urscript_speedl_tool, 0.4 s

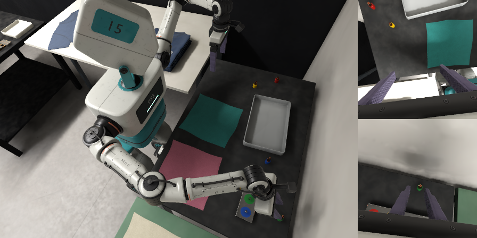R 289 863 161, 47 87 -17, -35 0 -94, 41. L 127 717 810, 0 100 0, -43 0 -90, 128. Base. Camera 945, -7 83 55, 100 8 0

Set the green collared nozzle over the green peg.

speedl(in_tool([0.033, 0.017, 0.029, 0.00, 0.17, 0.00]), a=5) # right
rq_move(174) # right
speedl(in_tool([0.000, 0.000, 0.000, 0.00, 0.00, 0.00]), a=5) # left
rq_move(0) # left
set_base([0.000, 0.000, 0.000])
